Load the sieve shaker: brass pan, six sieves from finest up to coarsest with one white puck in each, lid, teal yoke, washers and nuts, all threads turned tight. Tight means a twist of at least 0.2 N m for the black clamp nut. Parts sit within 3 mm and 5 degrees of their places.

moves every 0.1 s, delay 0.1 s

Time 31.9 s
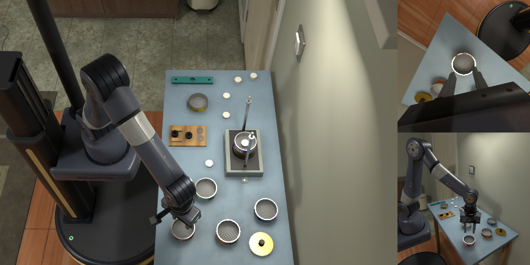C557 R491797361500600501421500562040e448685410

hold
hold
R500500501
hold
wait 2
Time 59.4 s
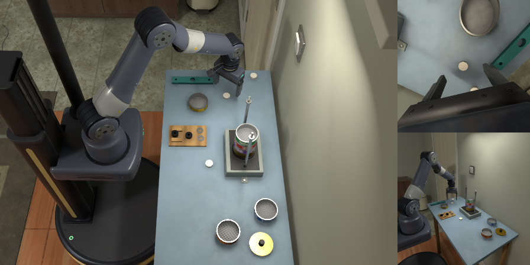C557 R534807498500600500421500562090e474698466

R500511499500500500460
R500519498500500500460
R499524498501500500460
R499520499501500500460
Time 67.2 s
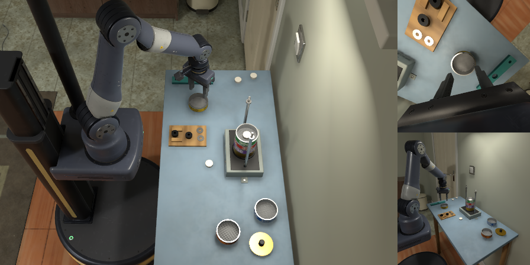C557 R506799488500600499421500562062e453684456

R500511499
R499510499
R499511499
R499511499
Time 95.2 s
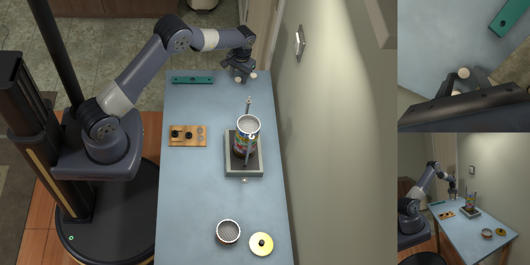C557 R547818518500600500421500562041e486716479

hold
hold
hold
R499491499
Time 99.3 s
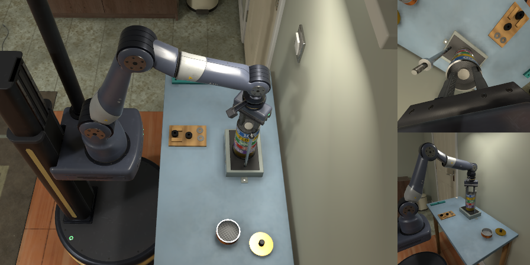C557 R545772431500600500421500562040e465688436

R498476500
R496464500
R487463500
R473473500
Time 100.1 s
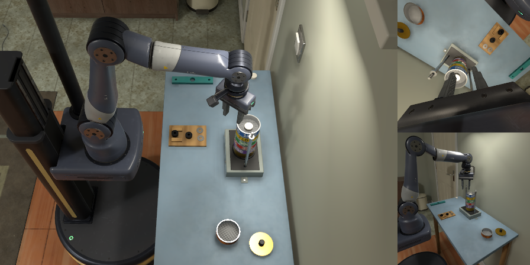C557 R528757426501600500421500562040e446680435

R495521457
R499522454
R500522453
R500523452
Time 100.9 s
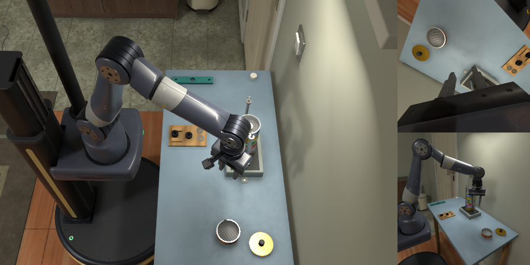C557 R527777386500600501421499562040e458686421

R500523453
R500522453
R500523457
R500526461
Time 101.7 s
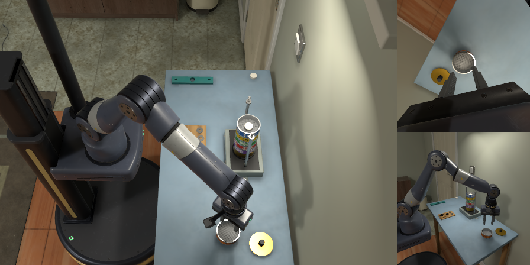C557 R528796358500600501421500562040e469698403

hold
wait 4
R499500501
hold
R500500501
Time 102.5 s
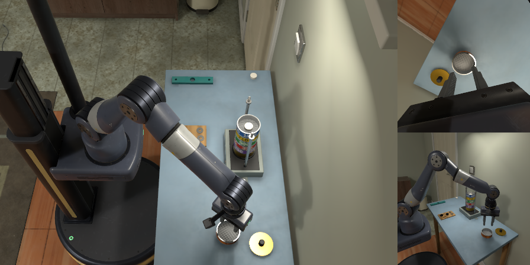C557 R528797358500600500421500562040e469698403

hold
hold
R499503500500500500540
R499507500500500500540
R499510500500500500540
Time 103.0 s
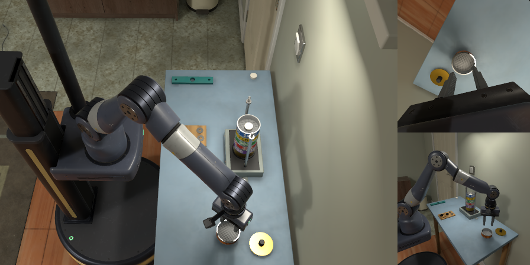C557 R528798358500600500421500562044e470698403

R499510500500500500540
R499511501500500500533
R500510501
R500510500
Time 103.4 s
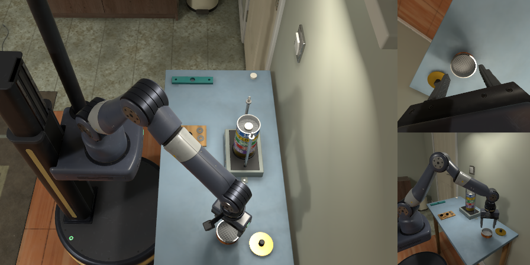C557 R528803358500600500421500562080e471700402

R500510500
R499510500
R499511500
R499515500
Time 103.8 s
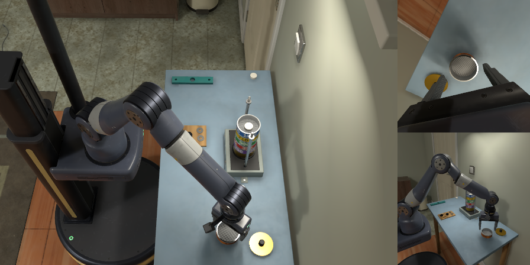C557 R528808358500600500421500562091e473702400

R500517500
R499516501
R499513501
hold
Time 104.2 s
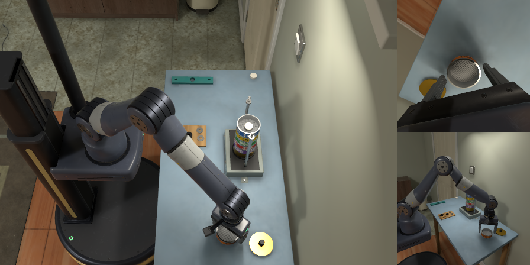C557 R528815358500600500421500562091e475705399

R500501500
hold
hold
R499499500499500500475
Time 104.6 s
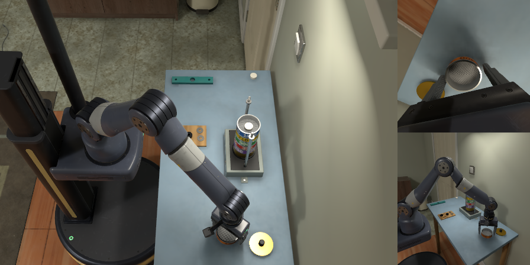C557 R528816358500600500421500562091e476705398

hold
hold
hold
R500498500
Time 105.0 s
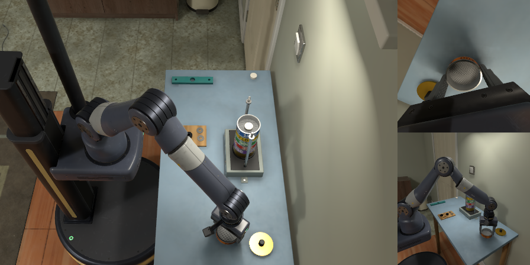C557 R528816358500600499421500562075e476705399

R500492501
R499483504
R497473516
R496465528
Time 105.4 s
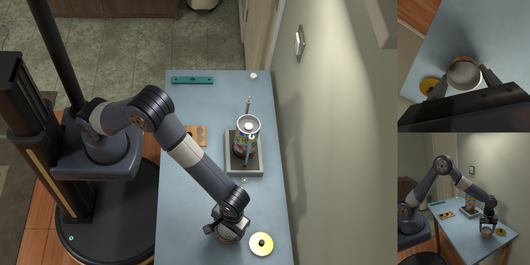C557 R527809361500600499421500562075e473701402

R496464536
R495465541501500500500
R495467542
R494466542
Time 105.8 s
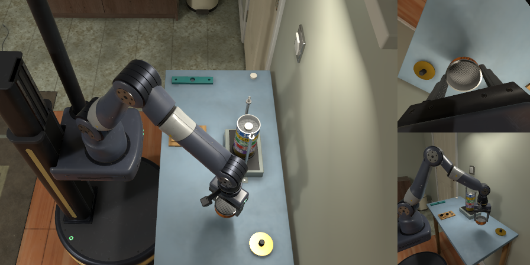C557 R526794378500600499421501562075e464690415

R494467541
R495467542
R495467542
R495467542
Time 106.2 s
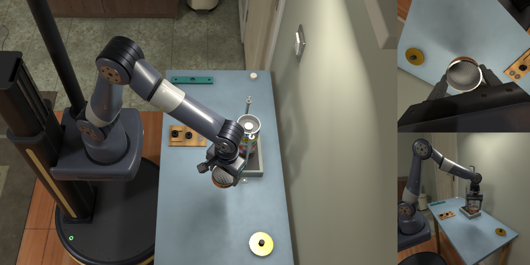C557 R523779397500600499421501562075e453683426

R495466541
R496467541
R498467542
R503469541
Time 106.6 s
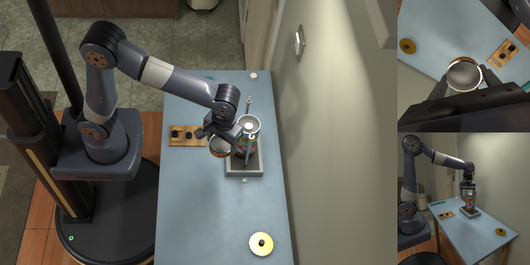C557 R522765415500600499421501562075e444680433

R516474536
R531482531
R542492521
R544498514
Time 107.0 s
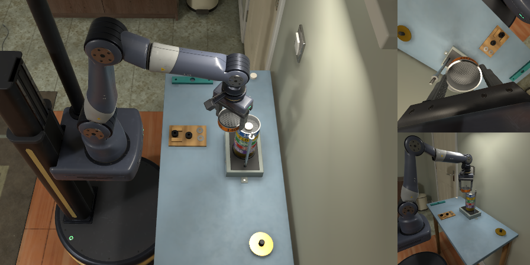C557 R534756429500600499421500562075e452682436

R535505508
R523511505
R510514502
R502513500
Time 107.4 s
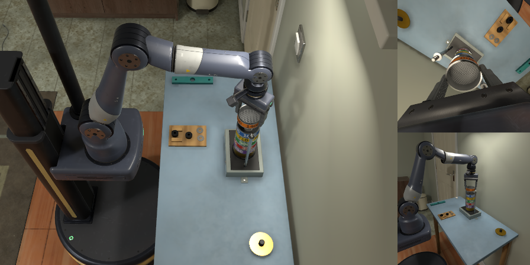C557 R545761431500600500421500562075e463686436

R499508499
hold
hold
hold
R499499500
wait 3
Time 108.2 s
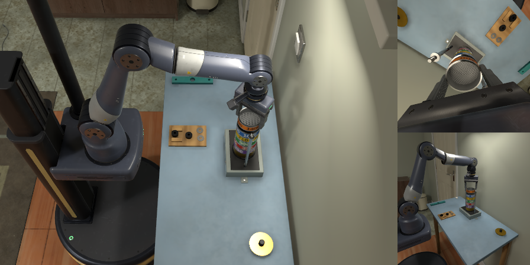C557 R545763431500600500421500562075e463686436

hold
hold
R499499499
hold
R499499499
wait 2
R499500499
R499502499
R499503499
R499503499
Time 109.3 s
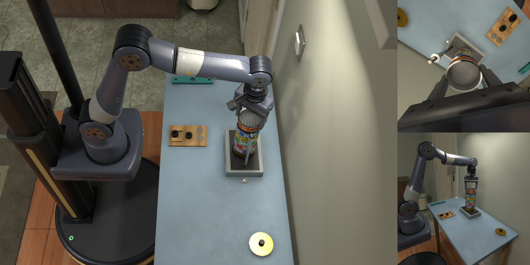C557 R545764431500600500421500562075e463687436

R499503499
R499504500
R499503500
R499503500
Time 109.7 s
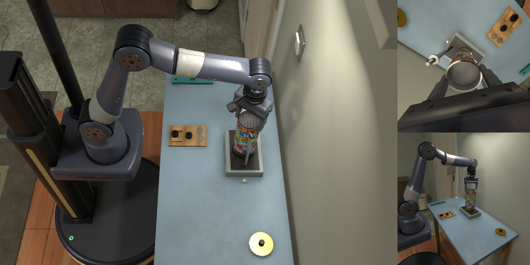C557 R545765431500600500421500562075e463687436

R499502499
hold
hold
R499501500500500500515
hold
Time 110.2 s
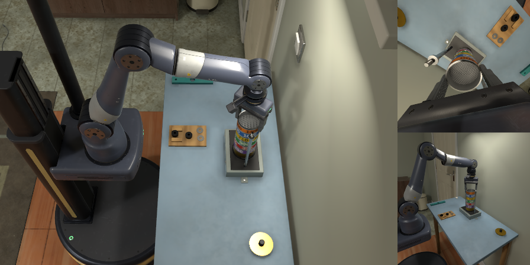C557 R545766431500600499421500562076e463687436

hold
hold
hold
hold
R500494499
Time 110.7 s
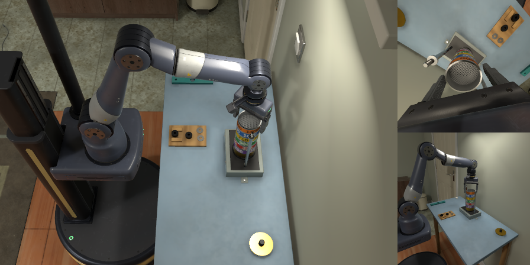C557 R545766431500600500421500562090e464687436

R500486499
R500478503
R501469509
R503475519
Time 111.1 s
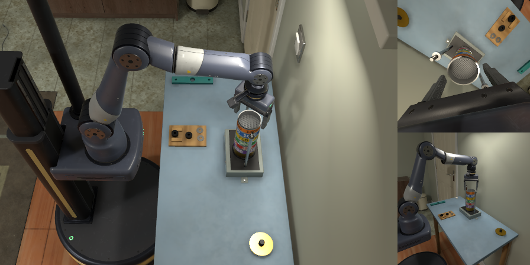C557 R545757433500600500421500562090e462686436

R505491531
R507508540
R508519544
R508524545
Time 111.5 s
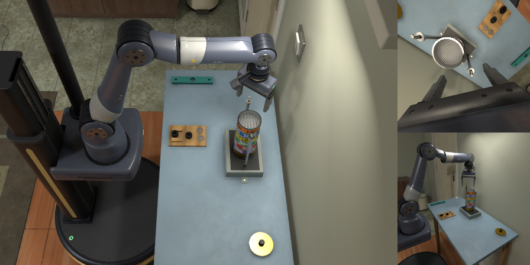C557 R549759449500600499421500562090e466688442

R508525546
R508526546
R508525546501500500500
R508524545
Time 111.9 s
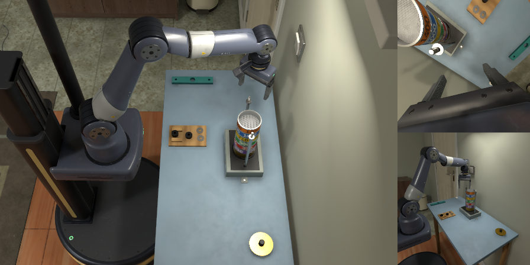C557 R553770469500600499421500562090e473693450

R508525546
R508525545
R508525545
R508525545
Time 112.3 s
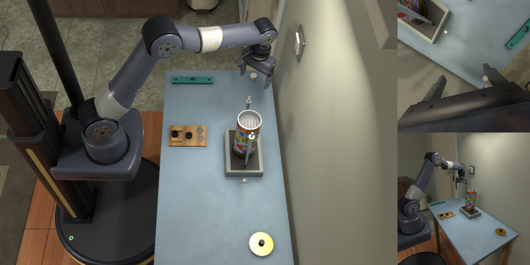C557 R557782490500600499421500562090e481702461

R508525545
R508525545
R508525545
R507526543
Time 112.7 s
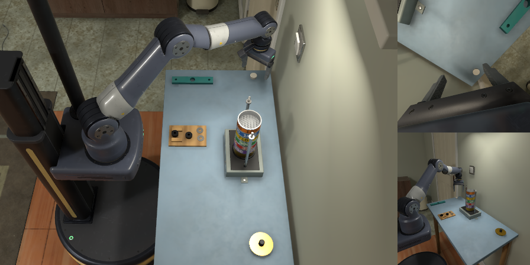C557 R561793511499600499421500562090e489715473

R506527538
R504526527
R502522513
R500514503
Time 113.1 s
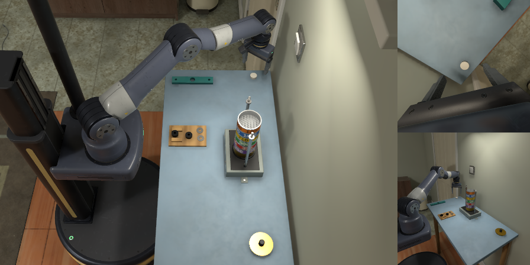C557 R563805523500600499421500562090e493728481

R500505499
hold
hold
hold
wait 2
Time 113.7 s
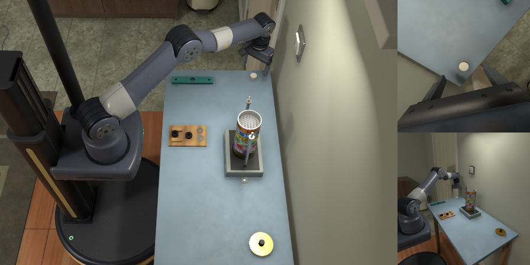C557 R563807523500600500421500562090e493728481

R499498499
hold
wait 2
R499505499500500500460
R499512499500500500460
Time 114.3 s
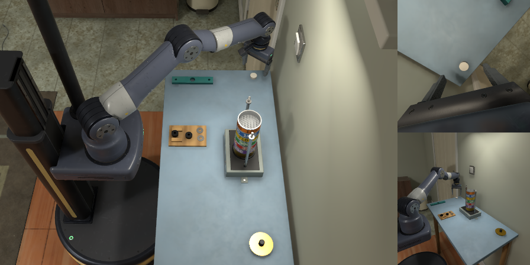C557 R563807523500600500421500562090e493729481

R499519499500500500460
R499524499
R499520499
R499511499
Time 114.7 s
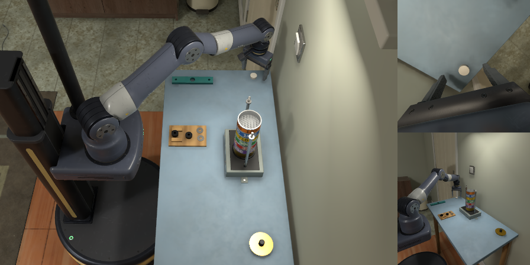C557 R563816523500600499421500562085e495732482

R499504499500500500460
R499501499500500500460
R499499499501500499460
R499498499501500499465
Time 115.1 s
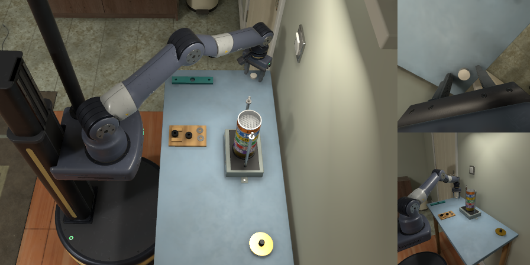C557 R563818523500600500421500562050e495732482

R499498499500500500500
hold
hold
hold
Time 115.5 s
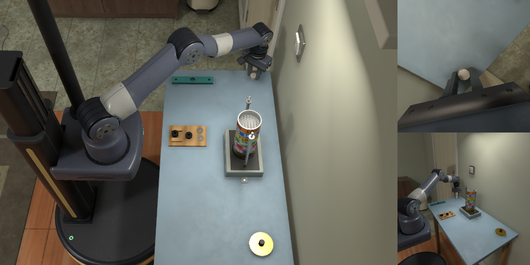C557 R563818523500600500421500562026e495732482

hold
R499491498500500500492
R497482495
R492473485
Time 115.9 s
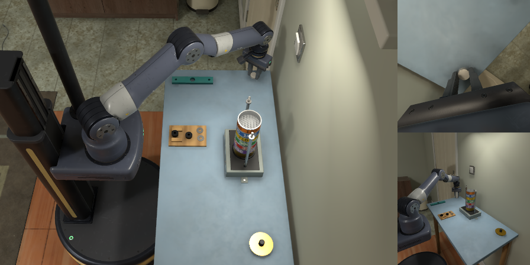C557 R563814522500600500421500562026e494730481

R487468473
R482465464
R480468461
R480469460
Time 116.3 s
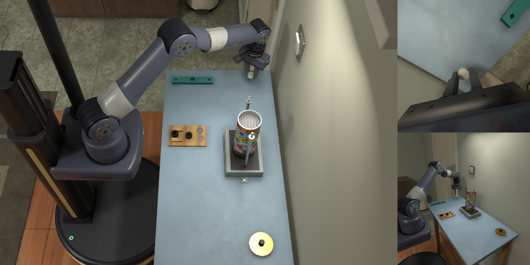C557 R556801508501600500421500562026e486711472

R479469459
R479469459
R479468458
R480469459
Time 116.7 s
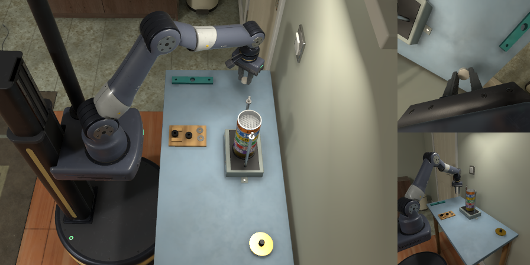C557 R547787491500600500421500562026e475697460

R479469458
R479469459
R480469460
R480469459
